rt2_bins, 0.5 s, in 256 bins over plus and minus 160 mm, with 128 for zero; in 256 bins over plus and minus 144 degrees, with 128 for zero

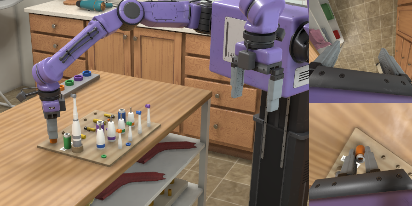R 651 -339 45, 0 0 -100, -36 -93 0, 23. L 480 338 334, 0 0 -100, 0 100 0, 94. Base. Camera 1300 1019 742, -57 -73 -37, -79 62 0

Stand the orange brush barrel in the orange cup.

0 96 73 143 128 128 121 209 128 128 128 128 128 128 0 128 128 128
